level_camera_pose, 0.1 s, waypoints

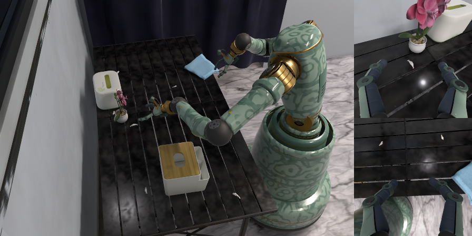R 172 890 1176, -56 82 -12, -21 0 98, 43, tips 0 -27 97, 0 27 97. L -144 942 975, -84 47 28, 31 -1 95, 71, tips 0 41 97, 0 -41 97. Camera 1516, -1 71 71, 100 1 0
R543723544444582488479500598043t500500500i500500500 L464736494416547528531499595071t500500500i500500500

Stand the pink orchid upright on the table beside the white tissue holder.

L455745499408524531532499595072
